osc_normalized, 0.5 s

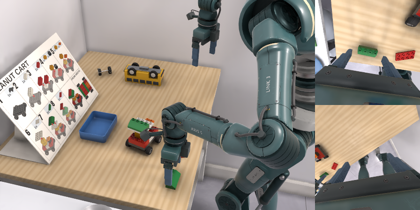R 352 14 214, 0 0 -100, 0 -100 0, 110. L 196 419 50, 0 1 -100, 34 -94 -1, 88. Base. Camera -220 1039 840, 49 -64 -59, -79 -61 1

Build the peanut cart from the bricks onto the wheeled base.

[0.000, 0.000, 0.000, 0.000, 0.000, 0.000, -1.00, 0.007, 0.007, -0.168, 0.000, 0.000, 0.000, -0.59, 0.000, 0.000, 0.000]
